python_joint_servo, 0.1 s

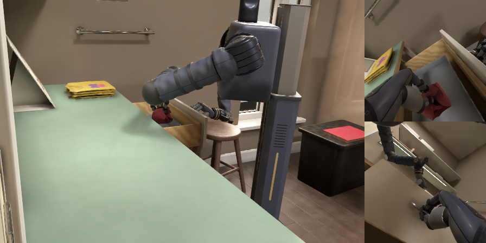R joints 17 71 -114 86 -119 -101 165, 243 -352 69, 77 49 -41, 35 22 91, 0, tips 16 42 123, 22 49 124, 7 45 123, -12 48 122, -27 56 110. L joints 61 -7 -92 92 32 -70 56, 380 -234 130, -1 -1 -100, -67 74 0, 5, tips 19 -28 125, 22 -49 125, 8 -47 126, -13 -47 122, -28 -49 109. Torso joints 574. Base. Camera 188 1356 639, 5 -94 -33, -99 -8 6
right.servo_j([0.302, 1.245, -1.987, 1.498, -2.071, -1.769, 2.875])
right.gripper.move(0.000)
right.move_thumb(0.016, 0.042, 0.123)
right.move_index(0.022, 0.049, 0.124)
right.move_middle(0.007, 0.045, 0.123)
right.move_ring(-0.012, 0.048, 0.122)
right.move_little(-0.027, 0.056, 0.110)
left.servo_j([1.073, -0.126, -1.613, 1.610, 0.557, -1.215, 0.984])
left.gripper.move(0.005)
left.move_thumb(0.019, -0.028, 0.125)
left.move_index(0.022, -0.049, 0.125)
left.move_middle(0.008, -0.047, 0.126)
left.move_ring(-0.013, -0.047, 0.122)
left.move_little(-0.028, -0.049, 0.109)
torso.move(0.574)
base.move(0.000, 0.000, 0.000)

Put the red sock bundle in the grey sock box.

right.servo_j([0.294, 1.251, -1.992, 1.503, -2.070, -1.780, 2.879])
right.move_thumb(0.019, 0.075, 0.105)
right.move_index(0.019, 0.031, 0.115)
right.move_middle(0.005, 0.039, 0.120)
right.move_ring(-0.011, 0.042, 0.119)
right.move_little(-0.027, 0.051, 0.109)
left.servo_j([0.941, -0.121, -1.621, 1.527, 0.443, -1.147, 0.933])
left.gripper.move(0.000)
left.move_thumb(0.018, -0.059, 0.113)
left.move_index(0.019, -0.032, 0.117)
left.move_middle(0.005, -0.039, 0.121)
left.move_ring(-0.013, -0.048, 0.122)
